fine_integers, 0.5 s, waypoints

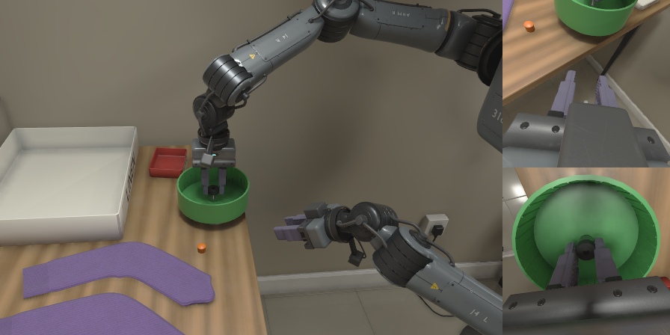R 634 -230 65, 0 0 -100, 100 -7 0, 26. L 493 -81 55, 55 -62 -56, -74 -67 0, 32. Base. Camera 716 547 649, -18 -81 -56, -98 18 5
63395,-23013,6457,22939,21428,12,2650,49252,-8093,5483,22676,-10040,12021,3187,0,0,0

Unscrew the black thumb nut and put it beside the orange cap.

63439,-22043,9562,22786,20907,1073,0,49284,-8101,5485,22673,-10036,12022,3187,-5,-7,-3
